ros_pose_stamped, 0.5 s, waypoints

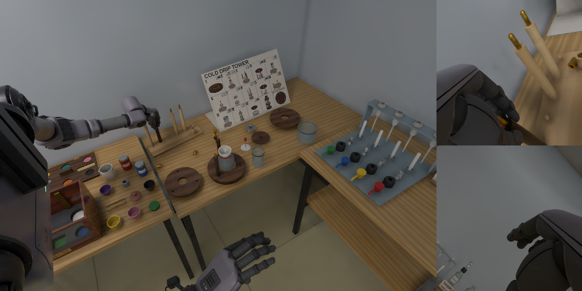R 399 -185 339, 87 -8 -49, 50 20 84, 96, tips 15 -12 123, 26 105 124, 5 106 125, -16 106 122, -40 102 103. L 395 695 127, 0 0 -100, -64 -77 0, 10, tips 15 -35 124, 22 -60 125, 5 -60 125, -12 -41 58, -27 -37 54. Base. Camera 267 -386 925, 28 67 -69, 88 -47 -10
right_pose: {position: {x: 0.3994, y: -0.1854, z: 0.3392}, orientation: {x: 0.561, y: 0.658, z: 0.291, w: 0.410}}
right_gripper: {position: 0.0960}
right_thumb: {thumb_x: 0.0150, thumb_y: -0.0120, thumb_z: 0.1231}
right_index: {index_x: 0.0259, index_y: 0.1054, index_z: 0.1244}
right_middle: {middle_x: 0.0050, middle_y: 0.1063, middle_z: 0.1253}
right_ring: {ring_x: -0.0161, ring_y: 0.1062, ring_z: 0.1217}
right_little: {little_x: -0.0397, little_y: 0.1020, little_z: 0.1032}
left_pose: {position: {x: 0.3945, y: 0.6951, z: 0.1265}, orientation: {x: -0.941, y: 0.340, z: -0.001, w: 0.000}}
left_gripper: {position: 0.0098}
left_thumb: {thumb_x: 0.0154, thumb_y: -0.0352, thumb_z: 0.1236}
left_index: {index_x: 0.0216, index_y: -0.0596, index_z: 0.1251}
left_middle: {middle_x: 0.0050, middle_y: -0.0605, middle_z: 0.1248}
left_ring: {ring_x: -0.0115, ring_y: -0.0407, ring_z: 0.0584}
left_little: {little_x: -0.0271, little_y: -0.0375, little_z: 0.0537}
base: {forward: 0.0000, left: 0.0000, turn_left: 0.000}

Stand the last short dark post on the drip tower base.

right_pose: {position: {x: 0.3995, y: -0.1848, z: 0.3391}, orientation: {x: 0.562, y: 0.657, z: 0.291, w: 0.410}}
left_pose: {position: {x: 0.4536, y: 0.6326, z: 0.1618}, orientation: {x: -0.908, y: 0.419, z: 0.001, w: 0.000}}
left_gripper: {position: 0.0000}
left_thumb: {thumb_x: 0.0163, thumb_y: -0.0483, thumb_z: 0.1196}
left_index: {index_x: 0.0211, index_y: -0.0530, index_z: 0.1227}
left_middle: {middle_x: 0.0050, middle_y: -0.0532, middle_z: 0.1221}
left_ring: {ring_x: -0.0115, ring_y: -0.0419, ring_z: 0.0561}
left_little: {little_x: -0.0271, little_y: -0.0385, little_z: 0.0520}
